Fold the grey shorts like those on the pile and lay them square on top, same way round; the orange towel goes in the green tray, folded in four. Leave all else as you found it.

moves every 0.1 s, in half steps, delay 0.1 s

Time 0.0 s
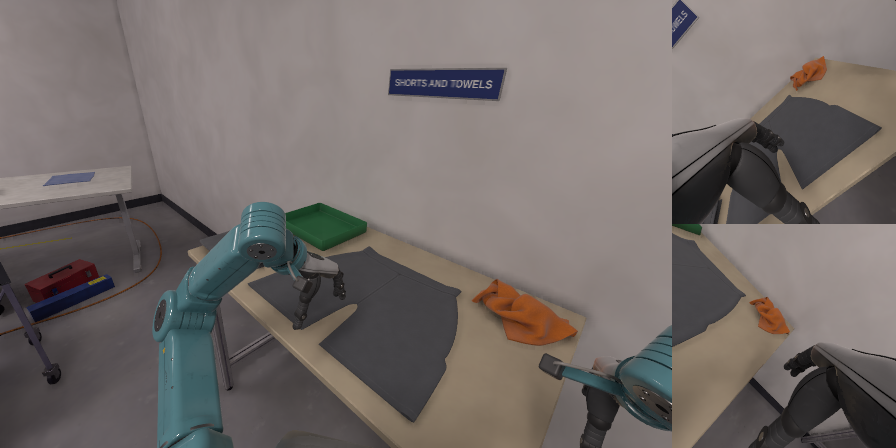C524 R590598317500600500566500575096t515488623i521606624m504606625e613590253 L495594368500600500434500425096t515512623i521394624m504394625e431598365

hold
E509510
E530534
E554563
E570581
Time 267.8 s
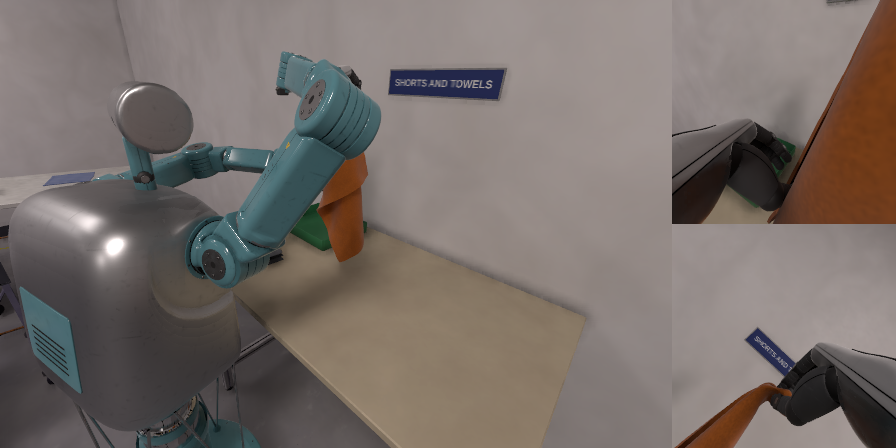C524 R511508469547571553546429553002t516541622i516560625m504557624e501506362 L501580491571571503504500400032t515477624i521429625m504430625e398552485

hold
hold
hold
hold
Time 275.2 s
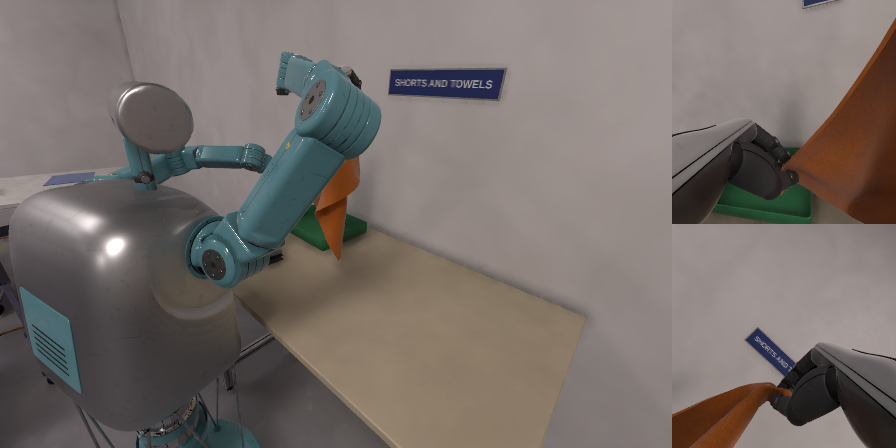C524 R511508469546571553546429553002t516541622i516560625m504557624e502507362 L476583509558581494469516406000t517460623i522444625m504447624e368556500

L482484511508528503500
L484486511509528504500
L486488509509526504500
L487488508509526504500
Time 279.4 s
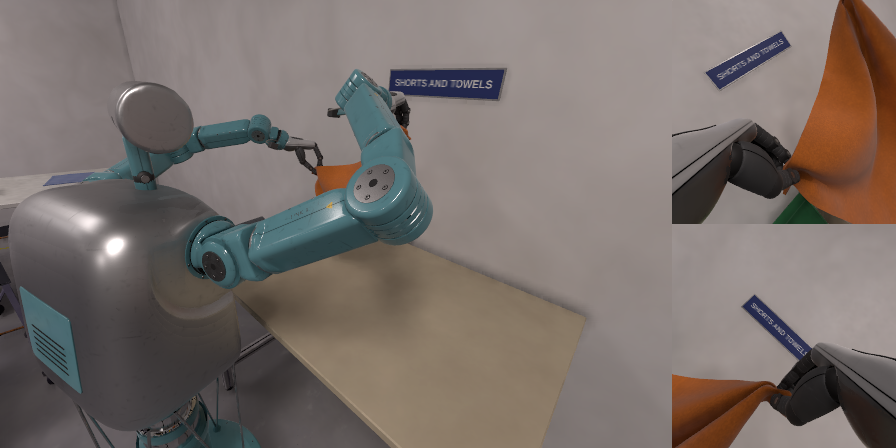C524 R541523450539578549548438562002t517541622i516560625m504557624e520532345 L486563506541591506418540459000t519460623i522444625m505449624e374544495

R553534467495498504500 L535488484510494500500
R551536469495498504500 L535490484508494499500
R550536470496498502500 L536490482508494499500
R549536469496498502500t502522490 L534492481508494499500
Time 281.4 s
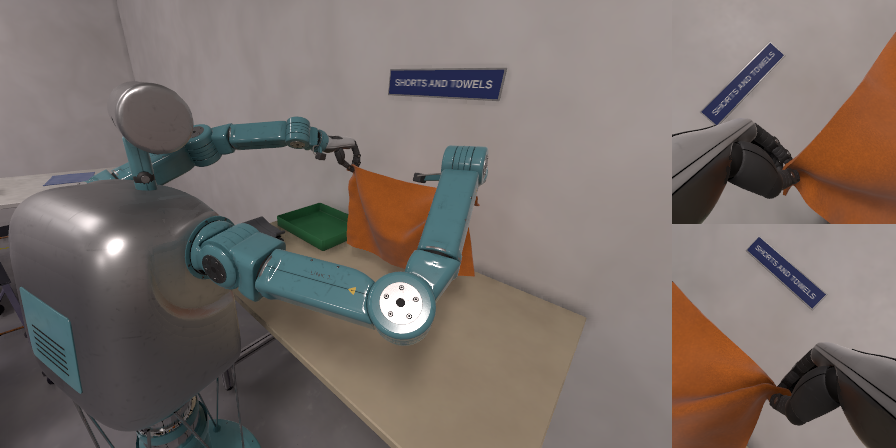C524 R581557426528587541548450572002t517541622i516559625m504556624e526571340 L516557492539586533426550456000t519460623i522444625m505449624e406539470

R499500502 L499500502
R496500505 L495500504 B500499499
R494500508500498500500 L492500507 B500497498
R494500508 L491500508500498500500 B500496498
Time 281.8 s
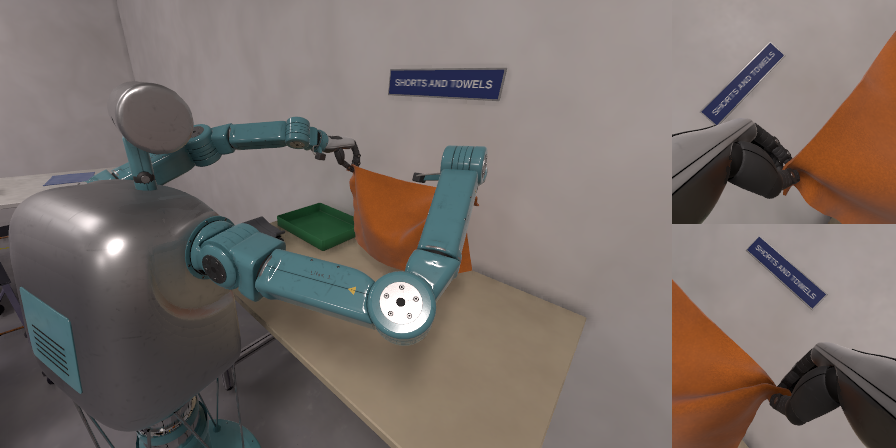C524 R581557426528587541548450572002t517541622i516559625m504556624e526570340 L515557492539586533426551456000t519460623i522444625m505449624e406538471

R492500511 L488500509 B500496497
R488500516 L484500511 B499495497
R487500518500498500500 L482498514500498500500 B499494496
R486500519 L481500516 B500493495
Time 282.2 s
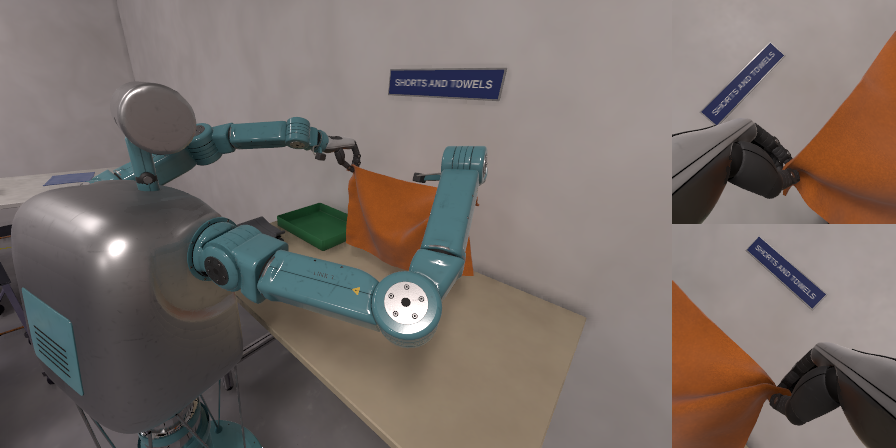C524 R581557426528587541548450572002t517541622i516559625m504556624e528569337 L515557492539586533426551456000t519460623i522444625m505449624e406538472

R483500523502498501500 L480500517499498502500 B500492495
R481500526500498500500 L476500522 B499491495
R478498526500496500500 L473500520500498500500 B499490494
R477498525 L470500521500496500500e472488519 B499490493
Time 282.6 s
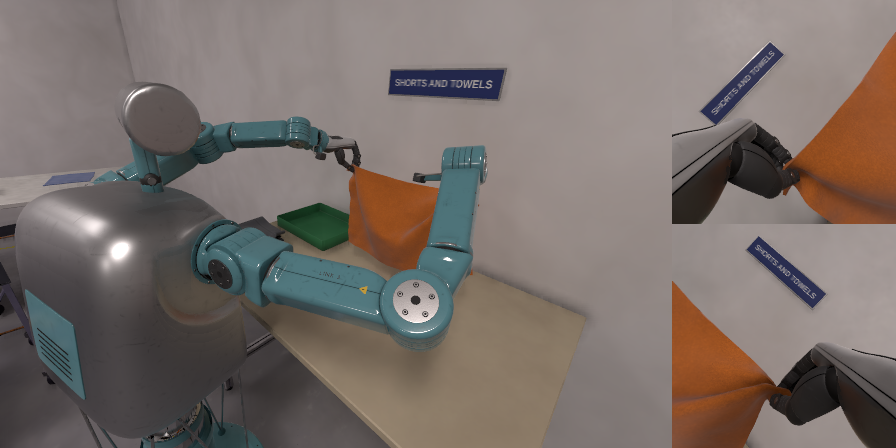C524 R581557427528587541548450572002t517541622i516559625m504556624e530566334 L516557492538586533425550456000t519460623i522444625m505449624e406537474

R478500531500496500500 L470500525500496500500 B499489493
R476500534500496500500 L467500526500496500500 B499488492
R473498535 L465500527 B499488492
R471500536502496501500 L464500528500496500500 B499487491
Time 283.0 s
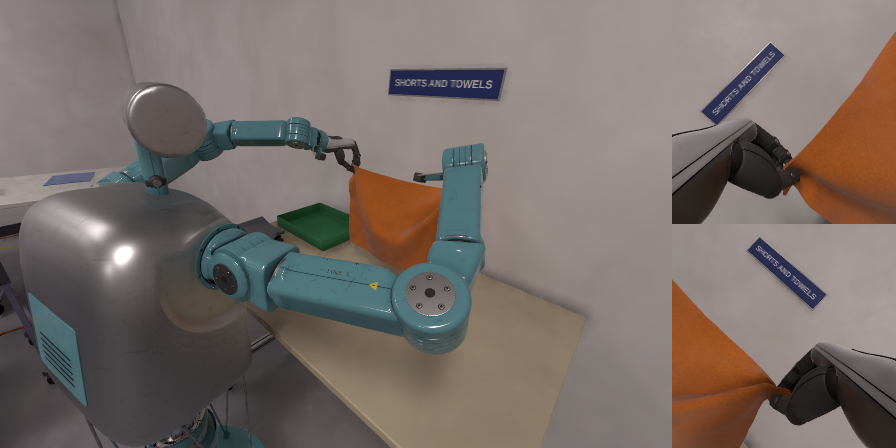C524 R581557426527587541548450573002t517541622i516559625m504556624e533560328 L516557492539586533426551456000t519460623i522444625m505449624e406536476

R469500539 L462498532500496500500 B499486491
R472500539500496500500 L463500531499496502500 B499486491
R468500541500496500500e502470516 L460500531499496502500e464492519 B499486491
R466500542500496500500e501470517 L457500534500496500500 B499485490
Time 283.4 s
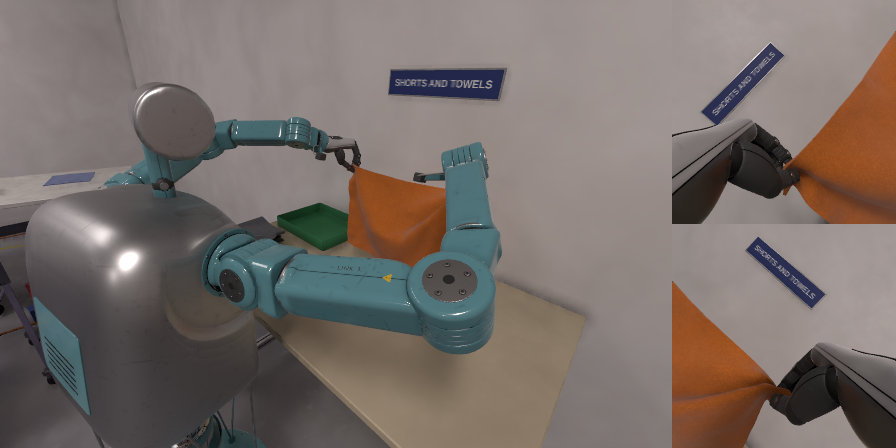C524 R581557426527587541548450572002t517541622i516559625m504556624e536552323 L516557492539586533426550456000t519460623i522444625m505449624e407535478

R466500542500496500500 L455498533500496500500 B499484490
R468500544500494500500 L456500534500496500500 B499484490
R466500545 L455500536500496500500 B499484489
R462498547502496501500 L454502538499496502500 B499484489
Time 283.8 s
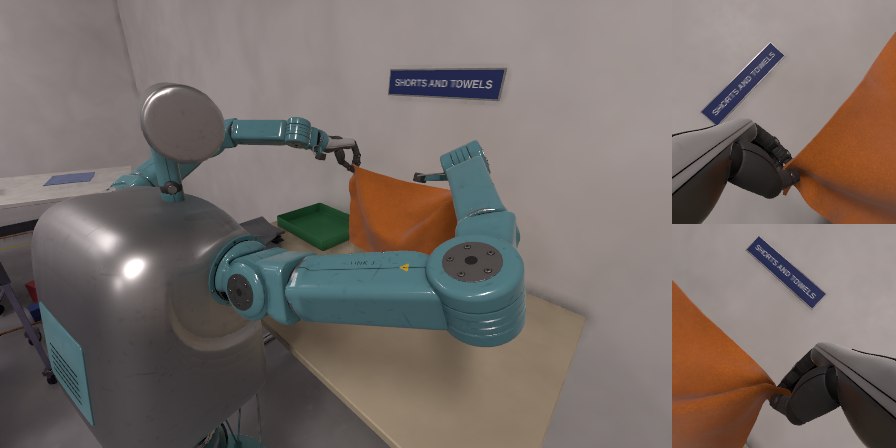C524 R581557426527587541548450573002t517541622i516559625m504556624e540545319 L516557492539586533426551456000t519460623i522444625m505449624e407534479

R463498548503494499500 L455500536499496502500 B499484489
R464500546500494500500 L456500537500496500500e457494514 B499483489
R464500547500496500500 L454500536500494500500e455496514 B499483489
R465500547500496500500 L453498536e459504516 B499483490
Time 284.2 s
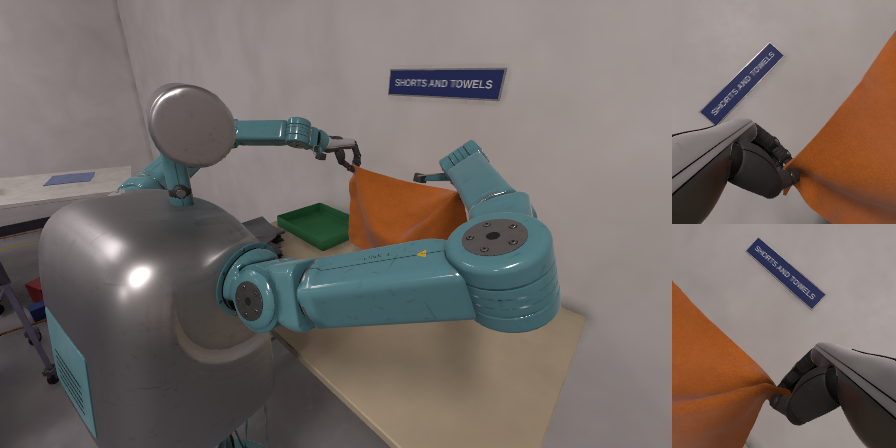C524 R581557426527587542548450572002t517541622i516559625m504556624e544537317 L516557492539586533426550456000t519460623i522444625m505449624e407535479

R463500546500496500500 L452500538500496500500e456502515 B498483490
R464498546500496500500 L452500538500496500500e457502513 B498484489
R465500545500494500500 L455500535500496500500 B499484489
R466500545 L455500535499496502500 B499484489
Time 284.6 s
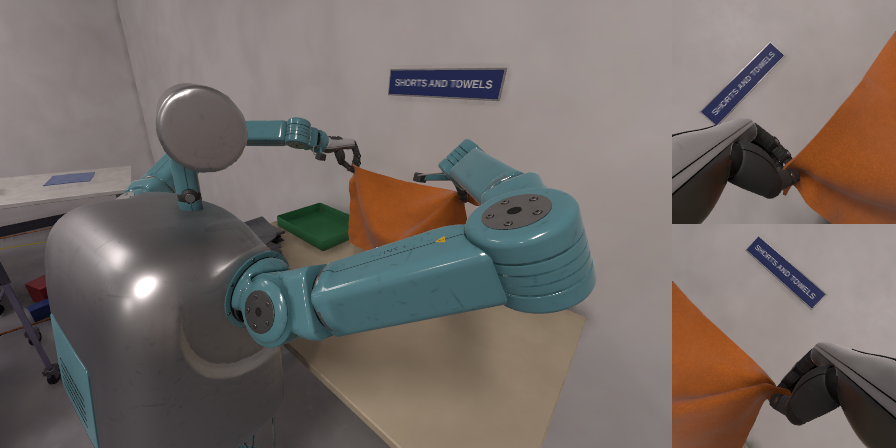C524 R581557426528587541548450572002t517541622i516559625m504556624e548530315 L516557492539586533426551456000t519460623i522444625m505449624e406535478

R466502546500496500500 L457502537499494502500 B499484490
R466500541502496501500 L457498533 B499484490
R467498542502494501500 L458498533500496500500 B499485490
R470500541500496500500 L460500532500496500500 B499486490
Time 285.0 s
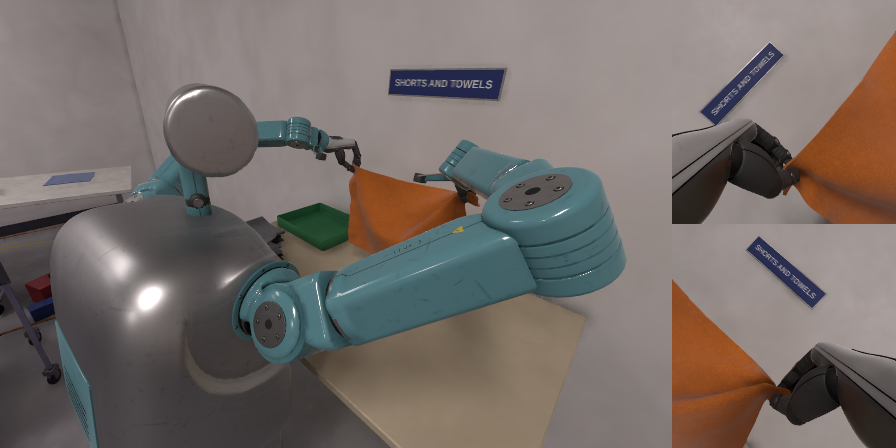C524 R581557426527587542548450572002t517541622i516559625m504556624e551525315 L516557492539586533426550456000t519460623i522444625m505449624e407537476

R470500541501496498500 L461502533500496500500e465502504 B499486491
R469500539500496500500 L462500531500496500500e464498501 B499486491
R471498535500496500500 L464498528500496500500 B499487492
R474498534 L465500526 B499488492
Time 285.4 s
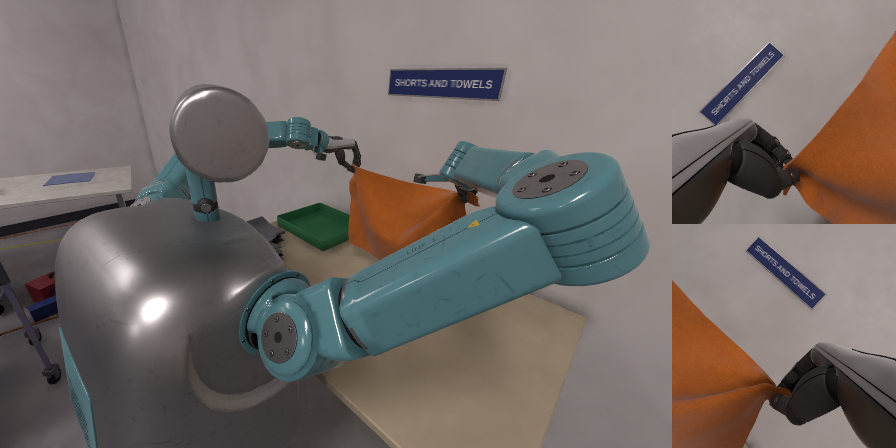C524 R581557426527587542548450572002t517541622i516559625m504556624e554522315 L516557492539586533426550456000t519460623i522444625m505449624e407538473

R474500535500496500500 L467500527500496500500 B499488492
R476500531 L469500526 B499489493
R480500527500498500500 L474500522 B499490493
R479498526500498500500 L474500522500498500500 B499490494
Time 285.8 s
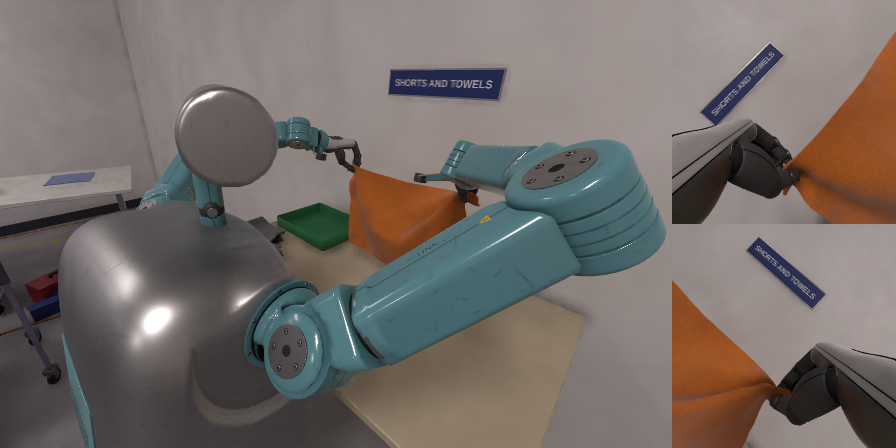C524 R581557426527587542548450572002t517541622i516559625m504556624e555520315 L516557491539586533426550456000t519460623i522444625m505449624e407540471

R479498526 L475500520500496500500 B500491494
R483502521500498500500 L478500517 B500492495
R486502520500496500500 L481500516 B500493495
R486500518 L482500512500498500500 B499494496
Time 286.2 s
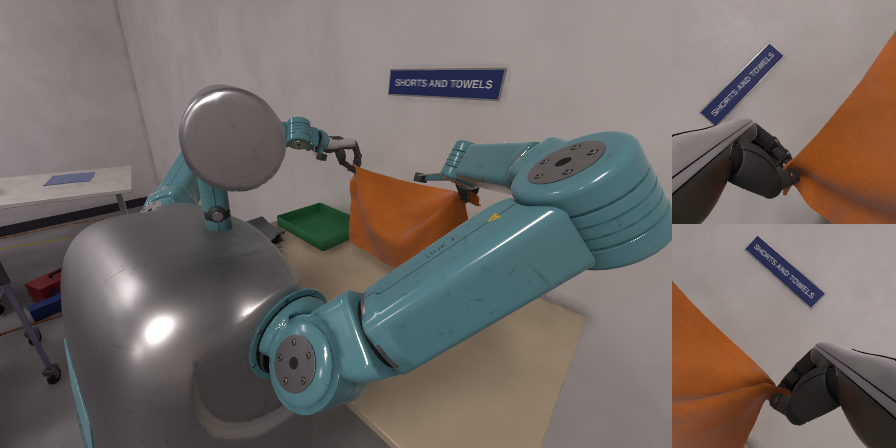C524 R582557425528587541548450572002t517541622i516559625m504556624e556518315 L516557491539586533426551456000t519460623i522444625m505449624e407542469

R488498515 L486498510 B499495497
R491498512 L488498510 B500496497
R494500511 L490500509 B500497498
R495502507 L495502507 B500497499
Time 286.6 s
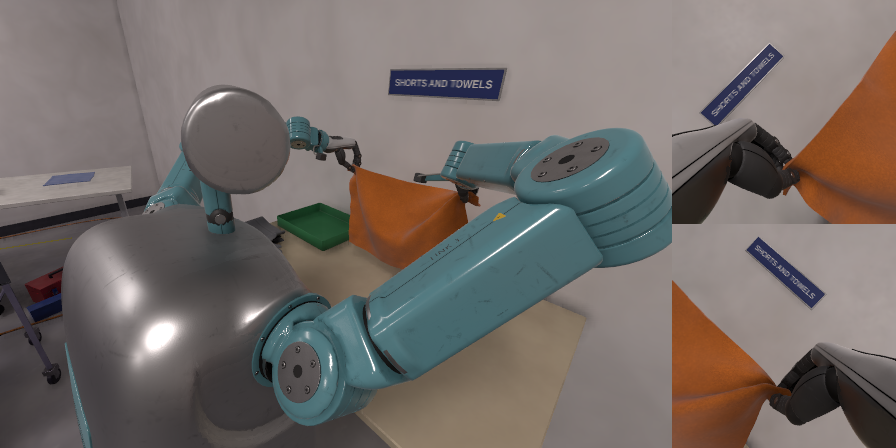C524 R581557425528587542548450572002t517541622i516559625m504556624e557517315 L516557491539586533426551456000t519460623i522444625m505449624e408543468

R497500503 L495500502
L497498501500498500500
R499500502500498500500
hold
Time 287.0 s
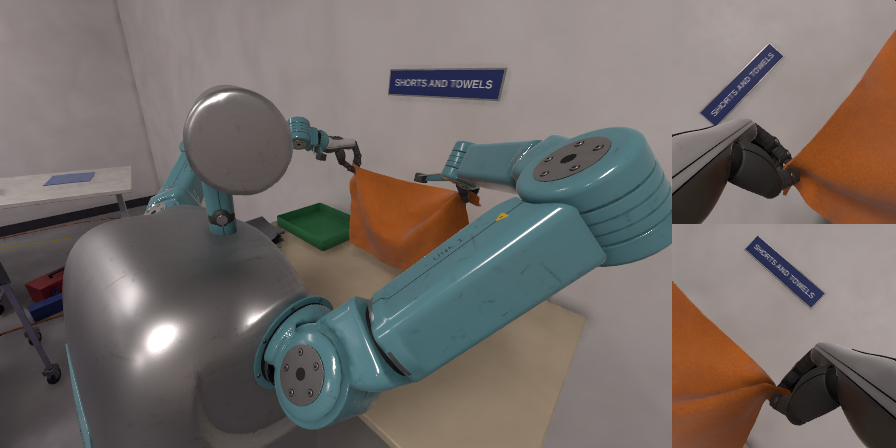C524 R582557425528587542548450572002t517541622i516559625m504556624e557517315 L516557491539586533426550456000t519460623i522444625m505449624e407543467

hold
hold
E509508
E532529
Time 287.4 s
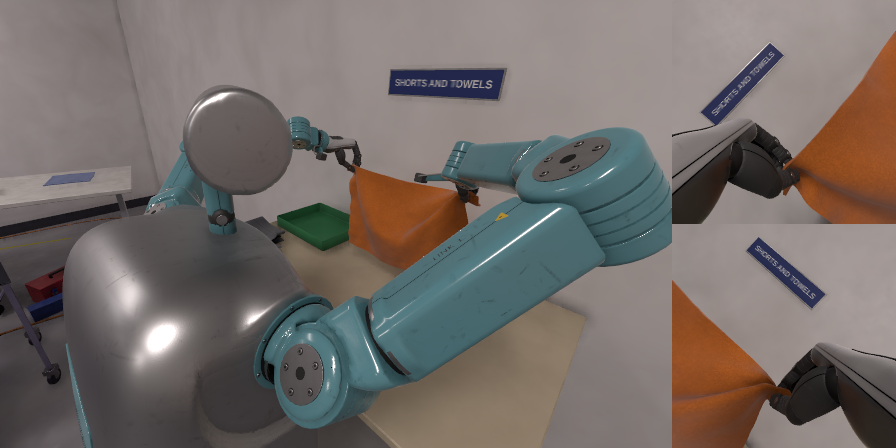C524 R581557426527587542548450572002t517541622i516559625m504556624e557517315 L516557492539586533426551456000t519460623i522444625m505449624e408543467

E561556
E581574
E582574
E560554
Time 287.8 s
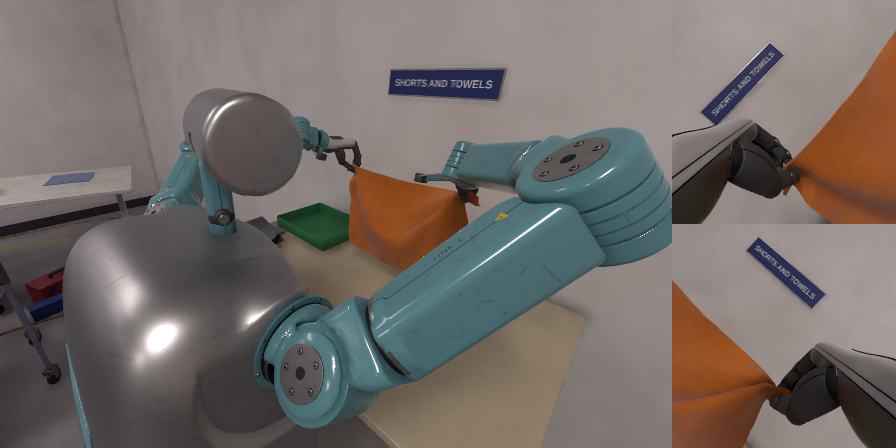C524 R581557426527587542548450572002t517541622i516559625m504556624e557517315 L516557492539586533426551456000t519460623i522444625m505449624e408543467

hold
hold
hold
hold
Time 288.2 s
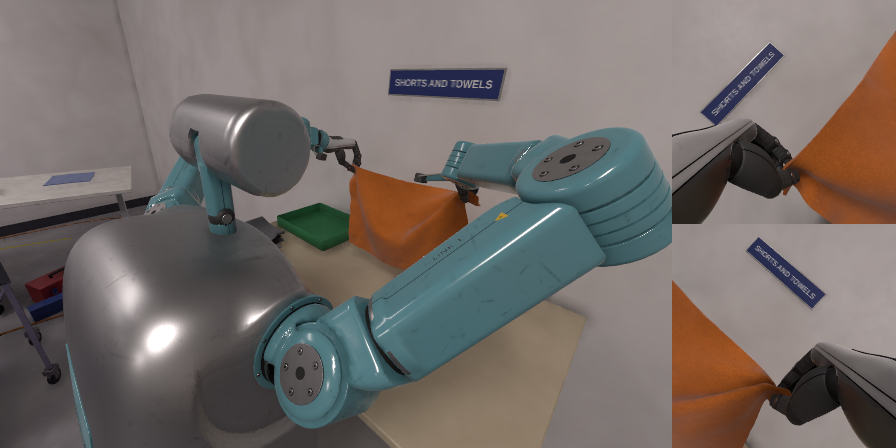C524 R581557426527587542548450572002t517541622i516559625m504556624e557517315 L516557492539586533426551456000t519460623i522444625m505449624e408543467

hold
hold
R516510515501500499500e511514514 L514504517
R531518531501498499500e523530528 L527510532501500499500
R538524538501498499500e527540532 L534514539503500497500
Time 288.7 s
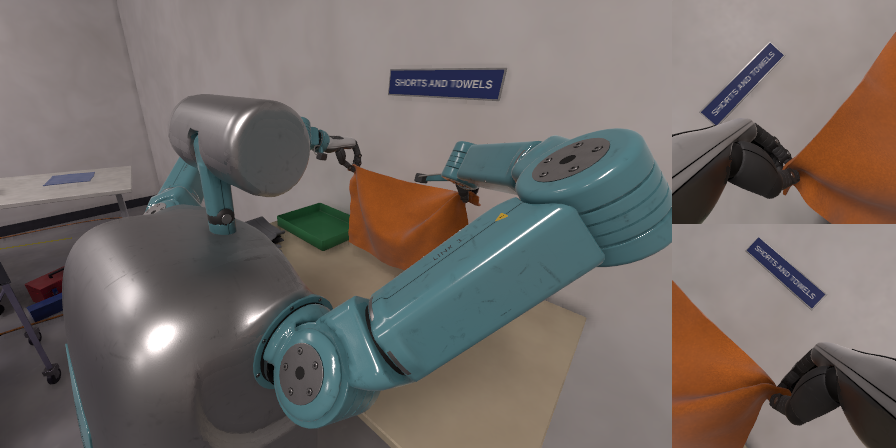C524 R582557427528586542547450572002t517541622i516559625m504556624e558518316 L517557493539586533426551456000t519460623i522444625m505449624e409543468

R536524535504498499500e527544530 L533514538501500496500
R533524532506498497500e527548527 L531512534501500496500
R534524531e526550525 L530516532503502497500
R533528529504498499500e524550524 L530518532503502497500i498520491
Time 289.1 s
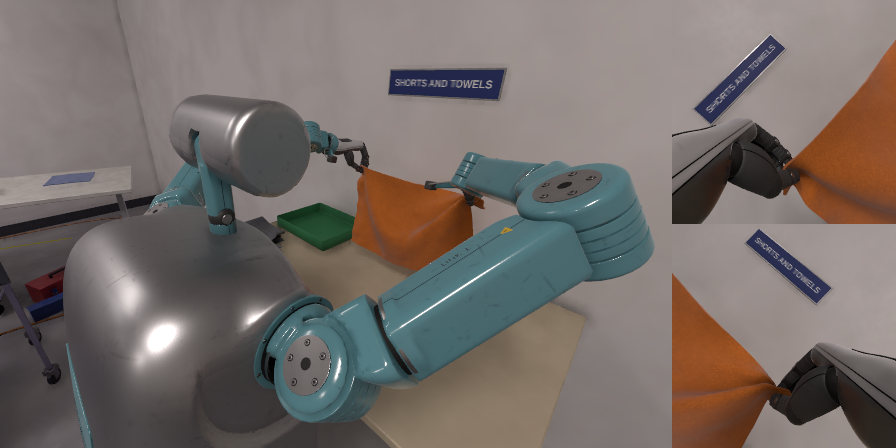C524 R590563435528585544546448572002t517541622i516559625m504556624e564528323 L524560501541585534427553456000t519459623i522444625m505449624e415545468

R531528528506498497500e521550521 L526518531501500496500
R527528524506498497500e519548518 L521518527503500494500
R523530522504498496500e516548515 L519522524
R519532518504498496500e513542513 L517522520501500496500
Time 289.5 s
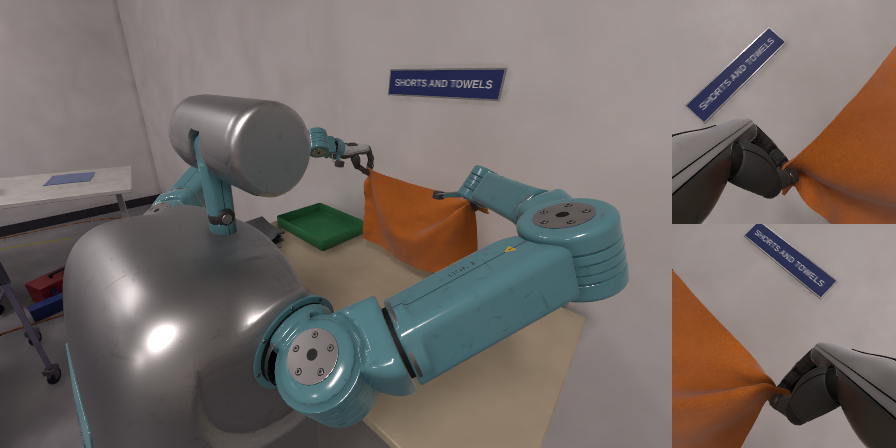C524 R597569441528584547544445571002t517541622i516559625m504556624e568538328 L530564508543583535428555458000t517459623i516444625m505449624e420547469

R517534514504498499500e513542510 L516524515503500494500
R511532508506496497500 L510524510
R506534503 L504526504503500497500
R499536499 L499528499
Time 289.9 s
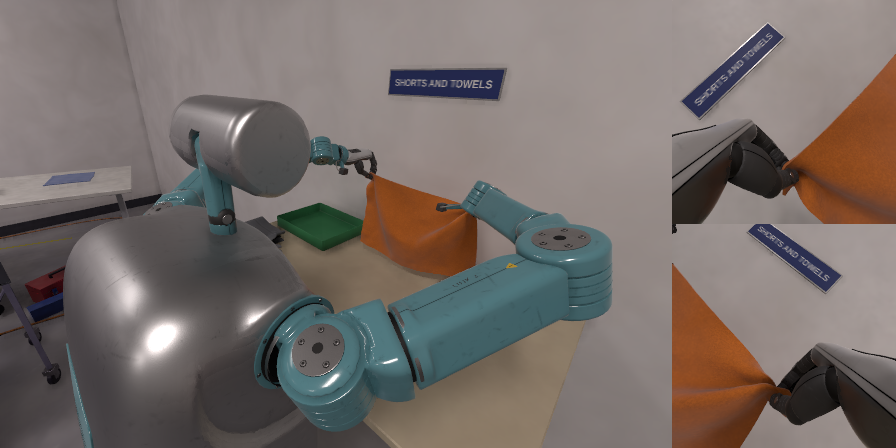C524 R600576444529582550541442570002t517541622i516559625m504556624e571547330 L533569511545581536429558459000t517459623i516444625m505449624e423551470

R494536494e506518491 L493532493
R490536487501500499500e506512489 L487536490
R486538483e504504487 L484536485
R481540482e504504487 L483538480
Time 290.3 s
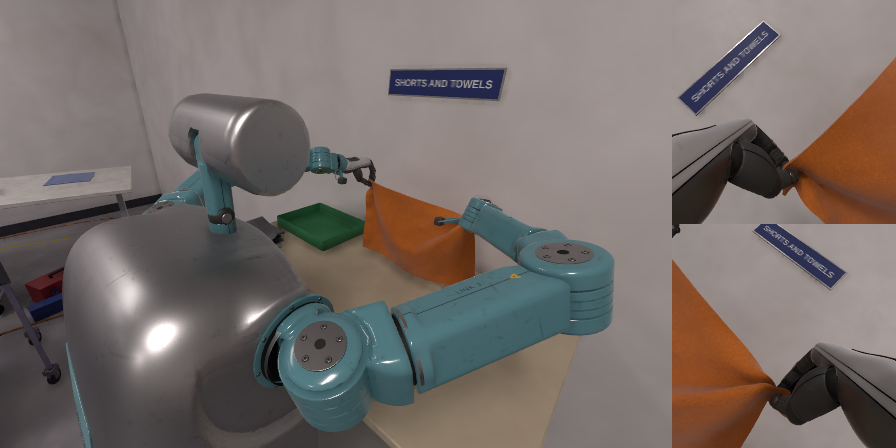C524 R599584443530581551540441570002t517541622i516559625m504556624e572551329 L532576510546581537430559459000t518459623i516444625m505449624e421555471

R481540479e506508483 L481540479
R480540478499500501500e504504484 L480540478
R479540476e501496487 L479540476
R476538473499500501500e503500483 L476538473499500501500
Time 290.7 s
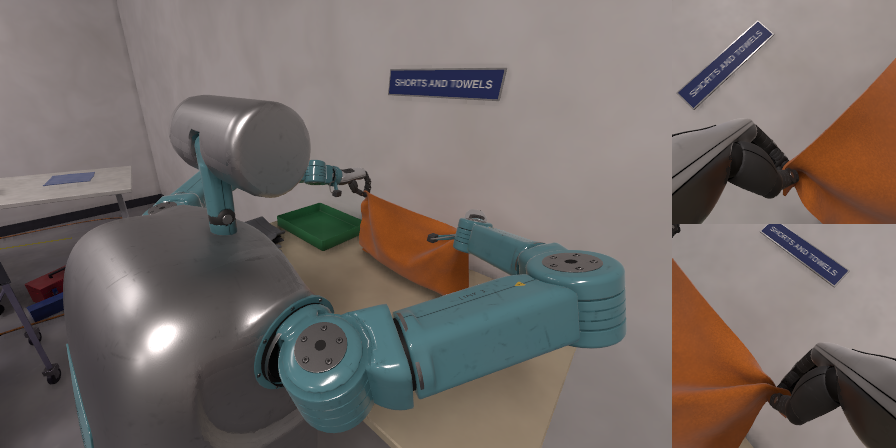C524 R595593439530581551540441570002t517541622i516559625m504556624e573552326 L528585506546581537430559459000t518459623i516444625m505449624e416560471

R473538471497500503500e503500483 L474540469497502503500
R470542468e503502486 L471542466
R470538468497500500500e503500483 L470542468499500501500
R470540465496500501500e501498487 L469540466497500503500
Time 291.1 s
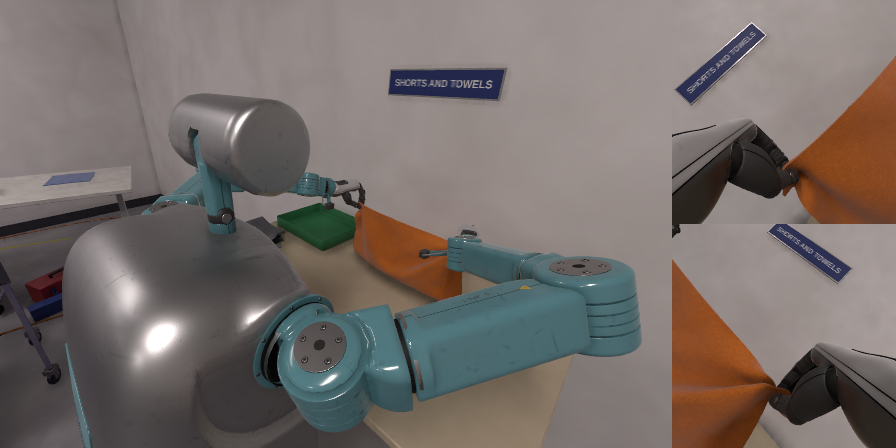C524 R589601432529582550541442571002t517541622i516559625m504556624e574552322 L523593499545581536429558459000t518459623i516444625m505449624e410565471

R471538466e501500487 L469540466
R470536468499500501500e503504486 L471542466500500503500
R470538468e501500490 L473542468500500503500
R470538468497500503500 L471542469
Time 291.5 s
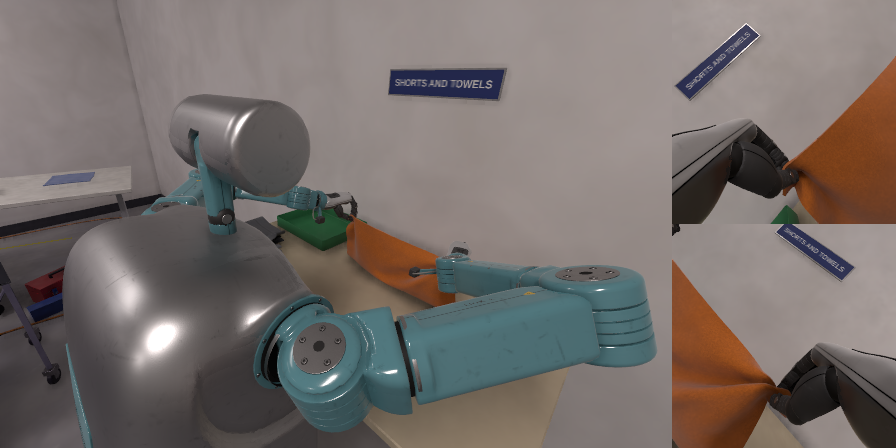C524 R583609425528583548541444572002t517541622i516559625m504556624e575553319 L516602492544582536428556459000t518459623i516444625m505449624e404569471

R470536468 L470542468497500503500
R471538466e501508496 L470542468
R473536468497500500500e500500500 L473540468
R472534472e503508497 L471540469499500501500
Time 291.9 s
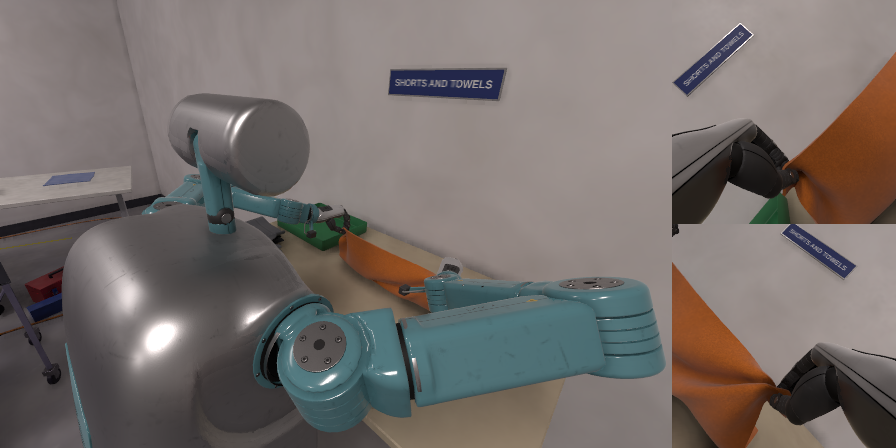C524 R577617417527584548542445572002t517541622i516559625m504556624e575554317 L510611485543583535427555458000t518459623i516444625m505449624e400573470

R473534471499500501500e503516494 L473538471
R474532469497500503500e500510500 L476536470499500501500
R474528472e499502507 L476536470499502501500
R476530476497498500500e501506504 L474538472499502504500
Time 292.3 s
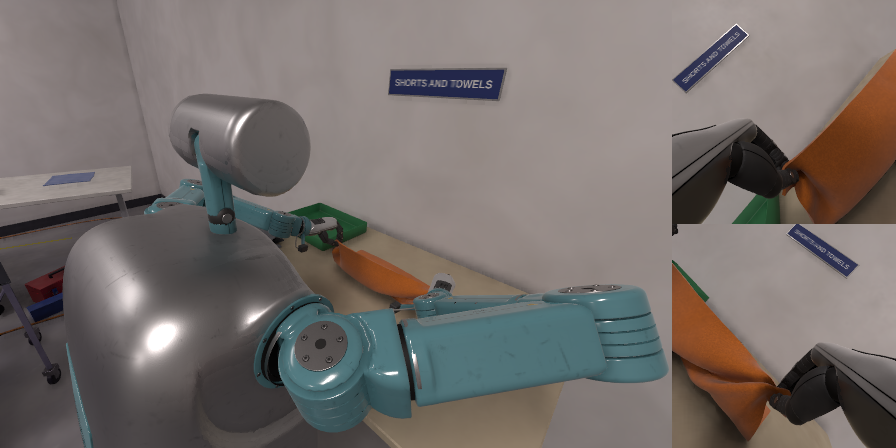C524 R571624411527585546543447573002t517541622i516559625m504556624e575556317 L504619478542584534427554458000t518459623i516444625m505449624e396576469

R479530476497496500500e501514499 L476536473499502504500
R480528475497496503500e501516493 L476536473
R480526475e501512496 L476532473499504501500
R480524478499498501500e500510503 L477532475
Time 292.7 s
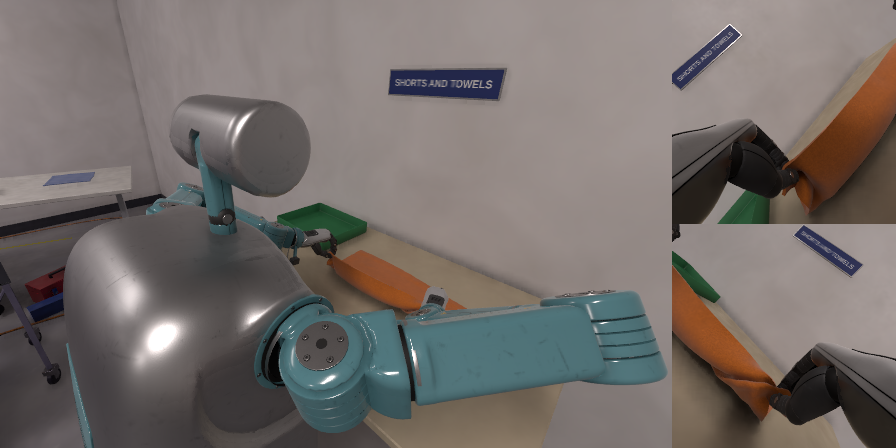C524 R566631405525585545541448575002t517541622i516559625m504556624e576558316 L499627472541585533425552458000t518459623i516444625m505449624e393579467

R480524480497496500500e500502508 L479532476499502501500
R483522480497496500500e499500510 L480528478499502501500
R483518480499496501500e499496510 L480524478499504501500
R484516482e499500510 L480522478
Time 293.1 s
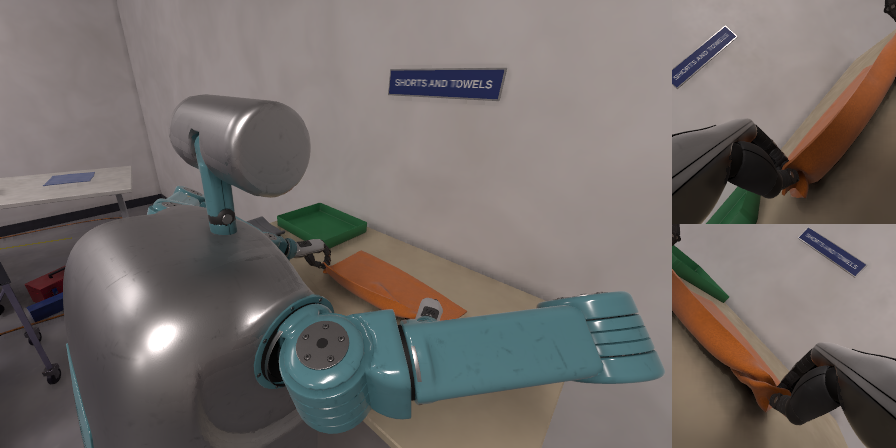C524 R562636401524586545540449576002t517541622i516559625m504556624e576559318 L494634466541586531424551460000t518459623i516444625m505449624e390582466

R484514485499498501500e500502506 L481518479
R486512483e499502507 L484514482500502500500
R486510483500498500500e499500510 L483514483
R487510487e500498511 L484514485500504500500
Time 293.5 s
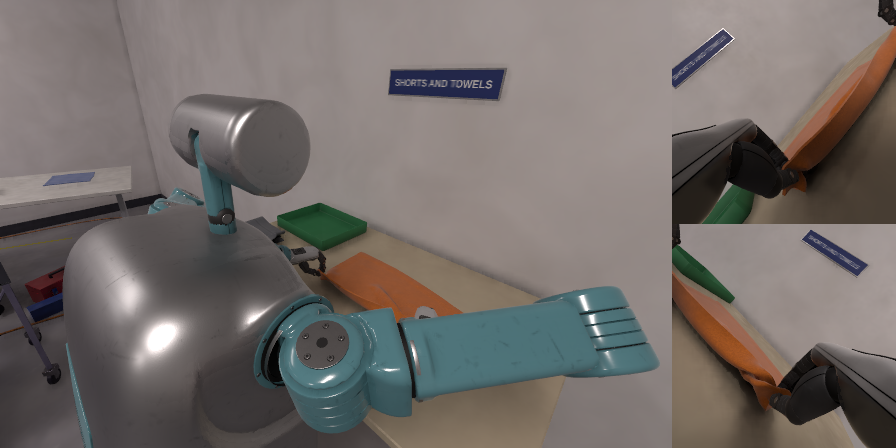C524 R558639397522587545539450577002t518541622i516559625m504556624e576560319 L490638462541586530423551461000t518459623i516444625m505449624e388583465

R489508489500498500500e499500510 L486512483
R489508486e499498510 L487512485499502501500
R490508487499498499500e499498510 L486510486
R490506490e500500506 L487508487500502500500
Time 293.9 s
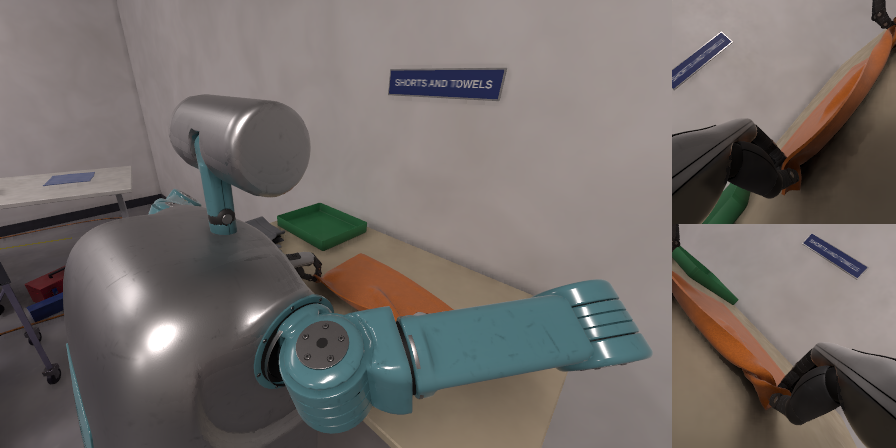C524 R556641394522586545538450578002t518541622i516559625m504556624e575559321 L487640458541586529422550462000t518459623i516444625m505449624e386584464

R490504490500498500500e500498506 L489506489
L494504492
hold
L500500500
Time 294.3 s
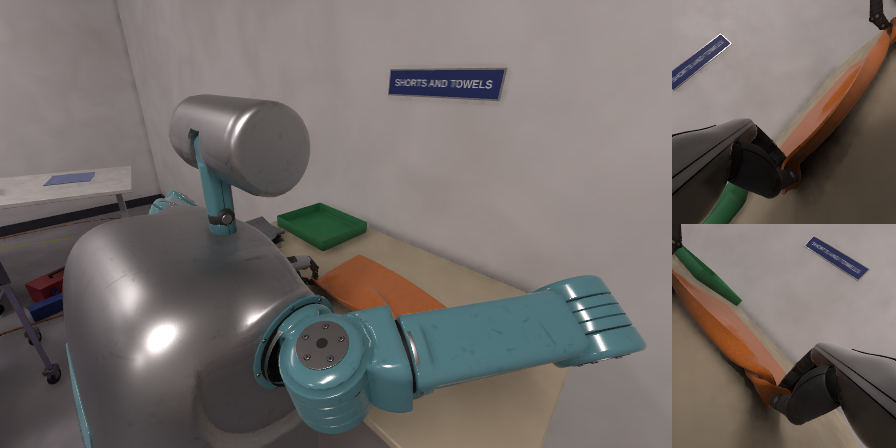C524 R554642392522586545537450578002t518541622i516559625m504556624e575559323 L485642456542586529422550463000t518459623i516444625m505449624e384584463

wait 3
E500505
E500517
E500526
E500523
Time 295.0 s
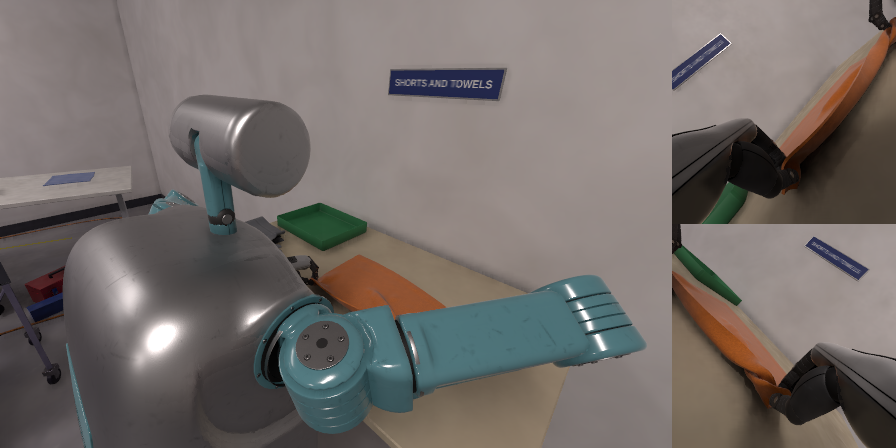C524 R554642392522586545537450578002t518541622i516559625m504556624e575559323 L485642456542586529422550463000t518459623i516444625m505449624e384584463

hold
hold
hold
hold
